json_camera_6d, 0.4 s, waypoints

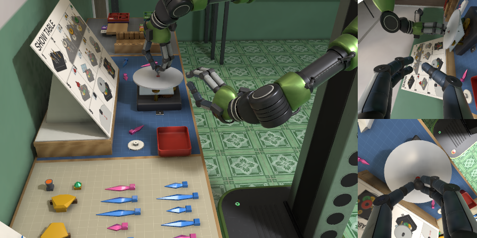R -69 -168 1156, -2 83 56, 82 33 -47, 10, tips 0 -13 143, 12 15 146, -12 12 145. L 37 -100 932, -67 -56 49, -14 74 65, 16, tips 0 17 145, 12 -16 147, -12 -16 147. Base. Camera 625, 2 -83 -56
{"right": {"position": [-0.069, -0.168, 1.156], "rotation": [0.576, -0.445, 0.686, 0.817, 0.334, -0.470], "gripper": 0.010, "thumb": [0.000, -0.013, 0.143], "index": [0.012, 0.015, 0.146], "middle": [-0.012, 0.012, 0.145]}, "left": {"position": [0.037, -0.100, 0.932], "rotation": [0.727, -0.370, 0.579, -0.141, 0.744, 0.653], "gripper": 0.016, "thumb": [0.000, 0.017, 0.145], "index": [0.012, -0.016, 0.147], "middle": [-0.012, -0.016, 0.147]}, "base": [0.000, 0.000, 0.000]}

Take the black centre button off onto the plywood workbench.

{"right": {"position": [-0.027, -0.225, 1.246], "rotation": [0.575, -0.445, 0.686, 0.818, 0.334, -0.469], "gripper": 0.000, "thumb": [0.000, 0.013, 0.129], "index": [0.012, -0.011, 0.133], "middle": [-0.012, -0.010, 0.135]}, "left": {"position": [0.058, -0.095, 1.060], "rotation": [0.733, -0.361, 0.576, -0.143, 0.746, 0.650], "gripper": 0.016, "thumb": [0.000, 0.017, 0.146], "index": [0.012, -0.016, 0.147], "middle": [-0.012, -0.016, 0.147]}, "base": [0.000, 0.000, 0.000]}
